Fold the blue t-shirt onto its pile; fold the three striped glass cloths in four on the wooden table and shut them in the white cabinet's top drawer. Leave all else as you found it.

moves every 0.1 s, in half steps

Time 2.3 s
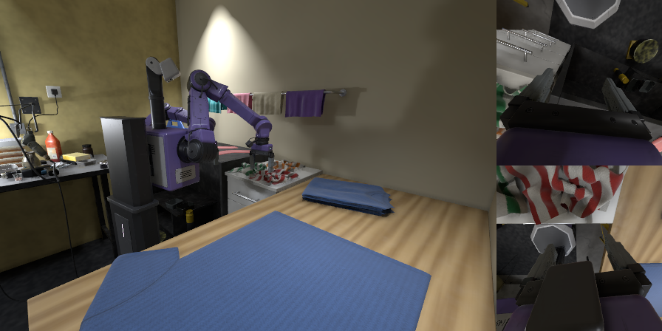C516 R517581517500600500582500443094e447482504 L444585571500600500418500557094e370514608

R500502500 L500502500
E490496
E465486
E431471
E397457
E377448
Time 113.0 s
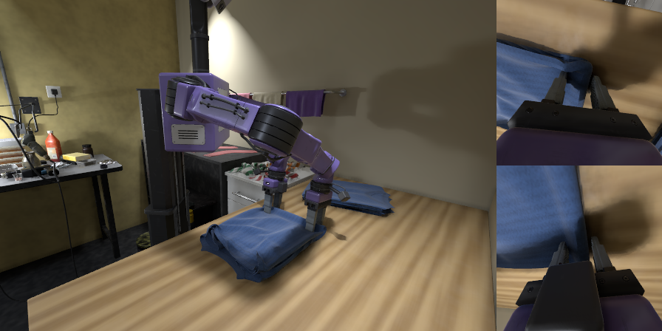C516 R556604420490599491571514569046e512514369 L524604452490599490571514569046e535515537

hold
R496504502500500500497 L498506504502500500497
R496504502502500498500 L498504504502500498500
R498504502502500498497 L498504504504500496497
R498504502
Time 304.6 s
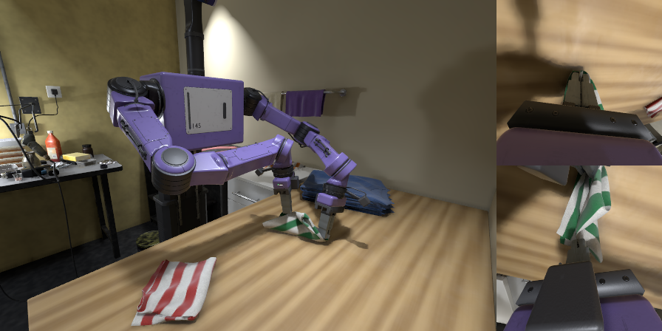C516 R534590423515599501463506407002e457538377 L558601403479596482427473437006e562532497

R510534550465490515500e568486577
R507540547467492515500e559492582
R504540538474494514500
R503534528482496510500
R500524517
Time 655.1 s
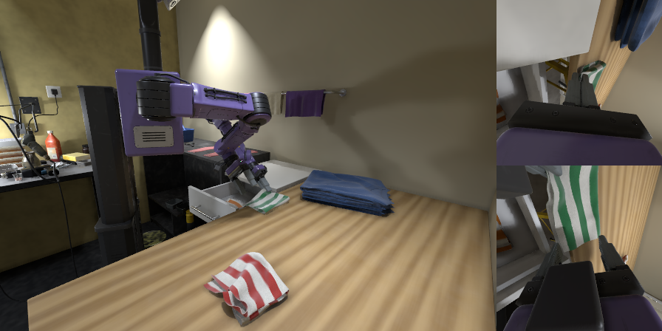C516 R501591476553572456553431451072e502506437 L526601497551562440542421455006e447513574

R462520519479510474500
R469518517483508482500
R480512510491504489500
R490506505496502494500
hold
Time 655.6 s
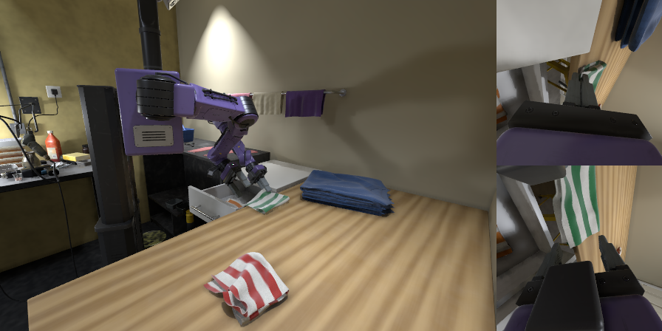C516 R497594478559561447542421456072e492509451 L525601497551562440543421455006e447513574

hold
hold
hold
hold
hold
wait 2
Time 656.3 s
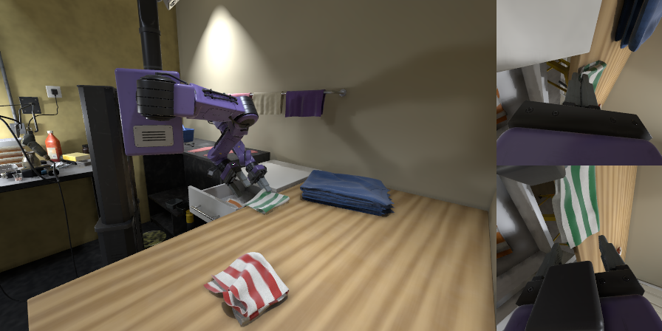C516 R497594478558561447542421455072e492508451 L525601497551562440543421455006e447513574

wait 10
R499508502
R502514501
R506524500
R509530497
R513534494e521528469
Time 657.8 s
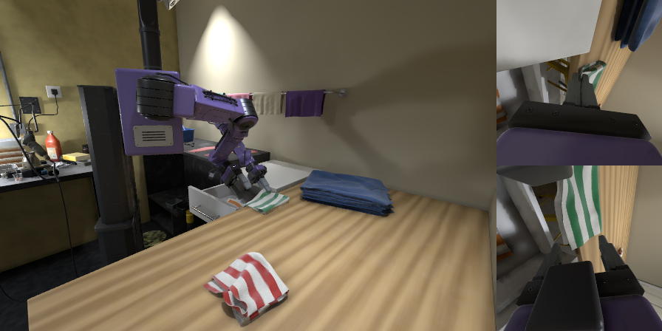C516 R498597478558561447542421456072e492511451 L525601497551562440543421455006e447513574

R513534492e521530467
R514534488
R514532488 L496502501
R516530484
R518526485
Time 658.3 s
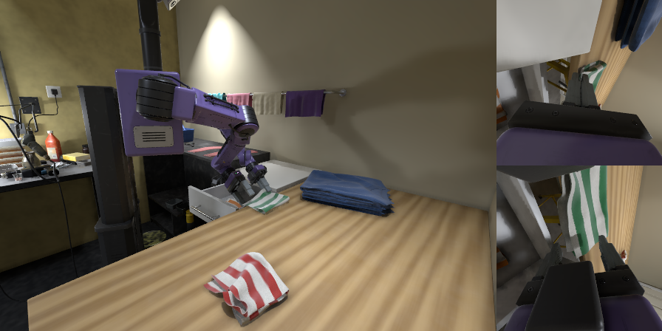C516 R501603475559561447542421456072e493516448 L525602497551562440542421455006e446514574

R519522481
R521518480
R522508478e531500457
R522498478
R513484487
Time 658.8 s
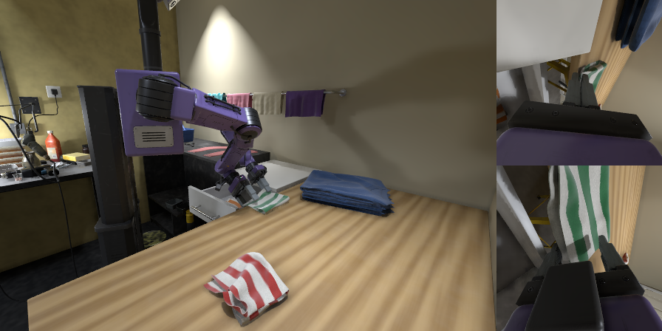C516 R506606471558561447542421455072e496518444 L525602497551562440543421455006e446514574

R501474498
R492468506
R491466508
R494470504e520476477
R499476502
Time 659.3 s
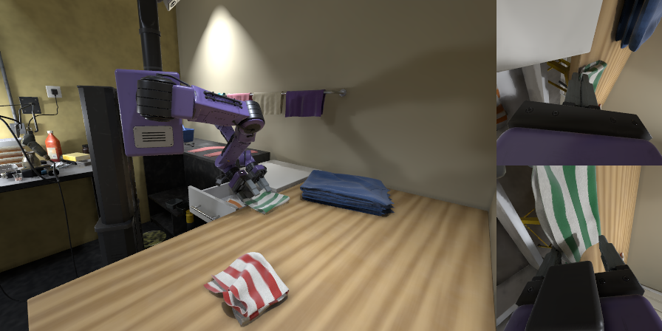C516 R506600471559561447542421455072e497512444 L525602497551562440543421455006e446514574

hold
hold
R497500501
hold
hold
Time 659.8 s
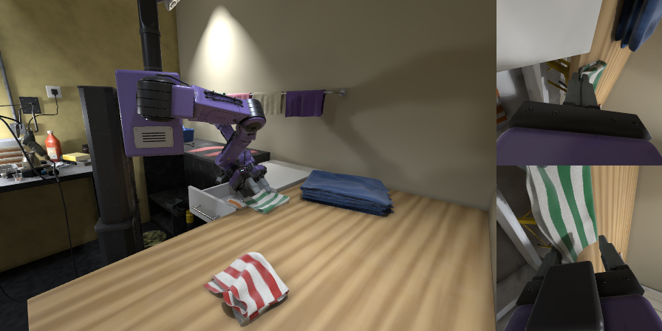C516 R507598470558561447542421455072e498511443 L525602497551562440543421455006e446514574

hold
hold
hold
hold
hold
hold
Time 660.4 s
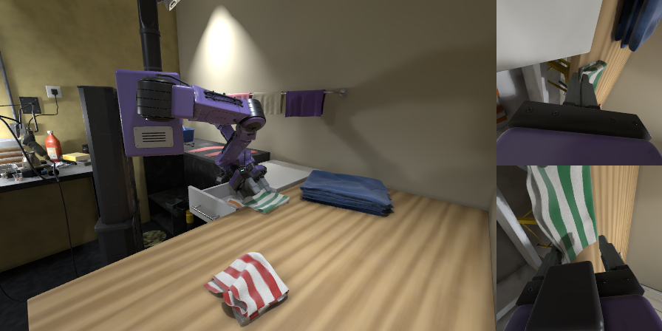C516 R507598470558561447542421455072e498511443 L525602497551562440543421455006e446514574

hold
hold
hold
hold
hold
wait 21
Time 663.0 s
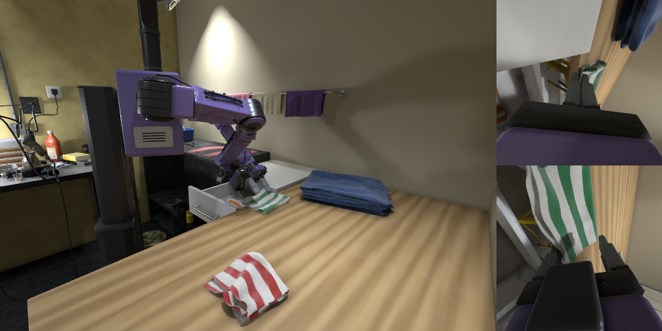C516 R507598470558561447542421455072e498511443 L525602497551561440542421455006e446514574

hold
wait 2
R497498503 L497500501
R497494503 L497498501
R495488503 L497496501
R495484503 L496494501
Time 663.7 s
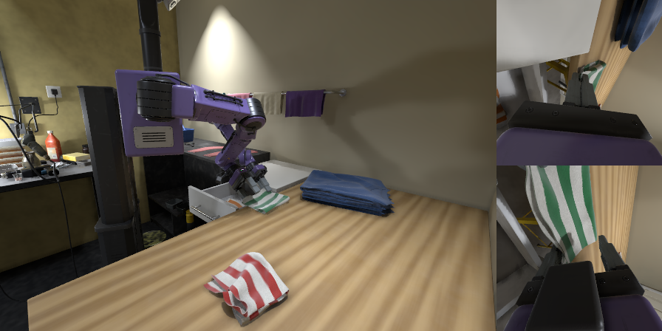C516 R506597470559561447542421455072e498510443 L526601497551562440542421455006e447513574

R497482501 L496494501
R500480500 L496492501
R501482498 L498492499
R501482498 L499490497
R503482497 L501492498
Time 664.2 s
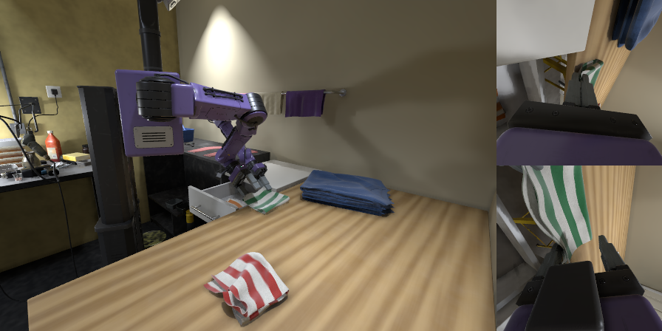C516 R507593470559561447542421455072e499506443 L526599496551562440542421455006e447512574

R503484497e521490467 L499492497
R503486497 L498494499
R501490496 L499494497
hold
hold
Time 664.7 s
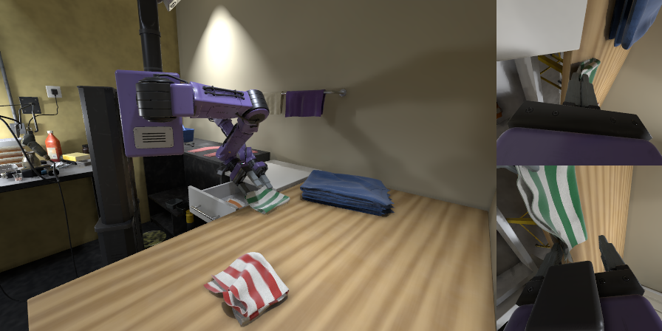C516 R508590469559561447542421455072e500504441 L526597496551562440543421455006e447510574

hold
hold
hold
hold
hold
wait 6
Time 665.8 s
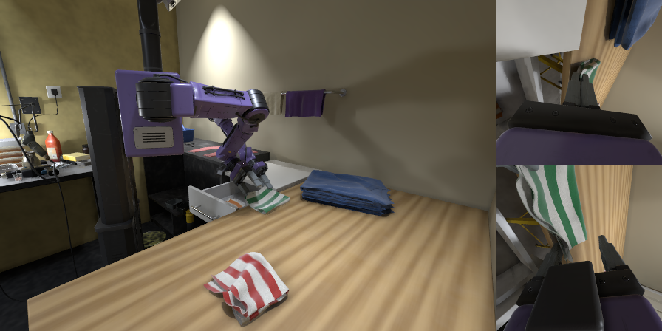C516 R508590469558561447542421455072e500504441 L526597496551562440542422455006e447510574

hold
hold
hold
hold
hold
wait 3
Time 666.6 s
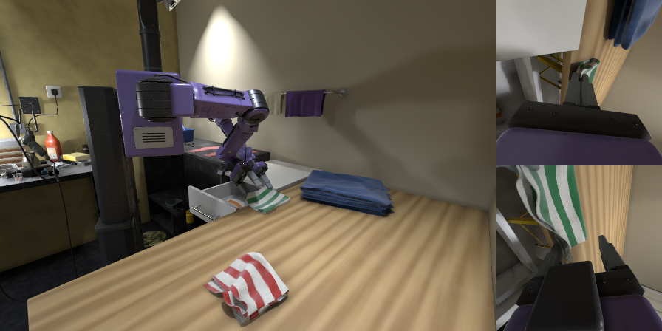C516 R508590469558561447542421455072e500504441 L526597496551562440543421455006e447510574

hold
L496502501
hold
hold
hold
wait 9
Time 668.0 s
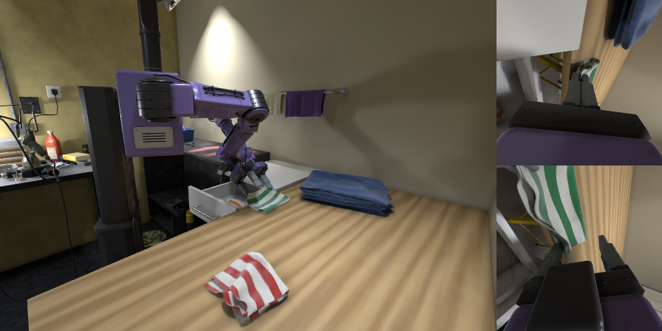C516 R508590469558561447542421455072e500504441 L526597496551562440543421455006e447510574

hold
hold
hold
hold
hold
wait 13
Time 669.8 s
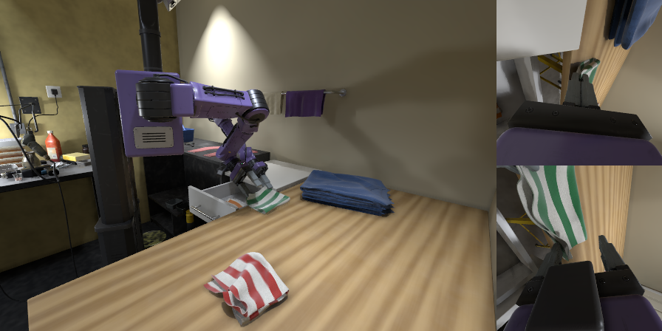C516 R508590469558561447542421455072e500504441 L526597496551562440543421455006e447510574

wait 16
R497506503 L495506503
R497512503 L494510504
R496516505 L492512504
R496516505 L492512504
R497512503
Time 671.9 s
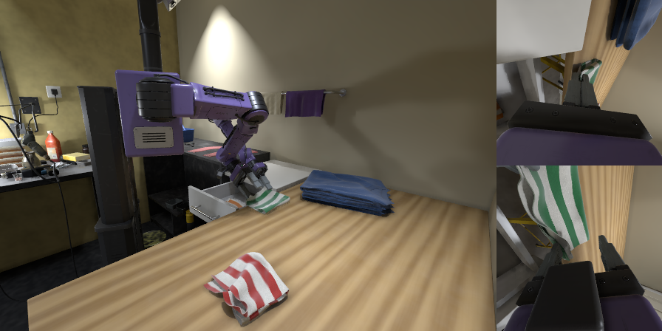C516 R508592469558561447542421455072e500505442 L526599496551562440543421455006e447512574

L495506503
hold
hold
hold
hold
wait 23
